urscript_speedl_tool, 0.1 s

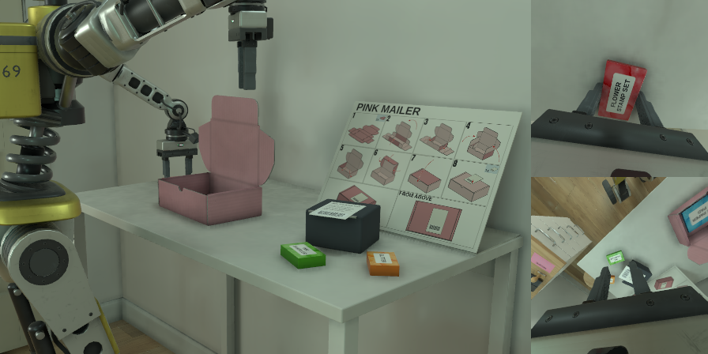R -33 46 1101, 0 100 0, -24 0 97, 34. L -260 360 1775, 0 100 0, -84 0 -54, 57. Base. Camera 1172, 0 19 98, 100 0 0

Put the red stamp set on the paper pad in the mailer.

speedl(in_tool([0.000, 0.000, 0.000, 0.00, 0.00, 0.00]), a=5) # right
rq_move(176) # right
speedl(in_tool([0.001, 0.001, -0.099, 0.00, 0.00, 0.00]), a=5) # left
rq_move(129) # left
set_base([0.000, 0.000, 0.00])
